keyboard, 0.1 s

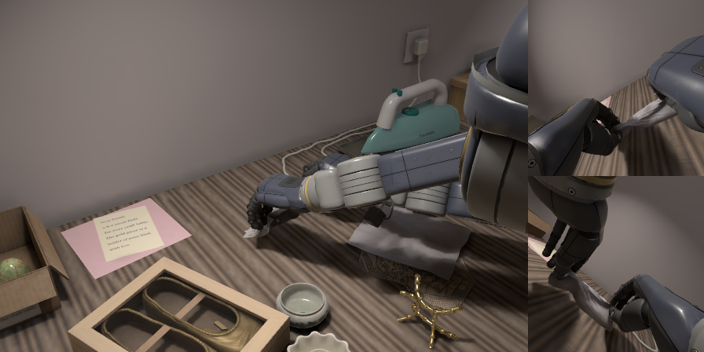R 79 526 823, -54 74 41, -58 -68 46, 0, tips 16 44 122, 21 60 125, 4 60 125, -12 55 121, -28 57 109. L 6 525 732, -26 94 22, 74 34 -58, 0, tips 16 -46 122, 21 -60 125, 4 -59 125, -12 -55 122, -28 -57 109. Camera 572, -1 51 86, 100 2 0

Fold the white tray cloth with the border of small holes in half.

R> d6 f4 s4 k1 l1 x1 L> d6 f5 s4 l1
